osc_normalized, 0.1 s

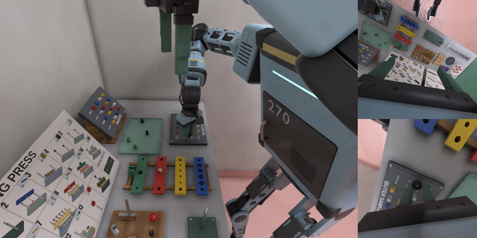R 286 -319 55, 0 0 -100, 92 40 0, 23. L 433 -13 523, 0 0 -100, 0 100 0, 110. Base. Camera 512 332 632, -22 -78 -58, -97 25 2

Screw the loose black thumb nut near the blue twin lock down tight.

[-0.002, 0.001, 0.000, 0.001, 0.003, -0.002, 0.39, 0.000, 0.000, 0.000, 0.000, 0.000, 0.000, -1.00, 0.000, 0.000, 0.000]
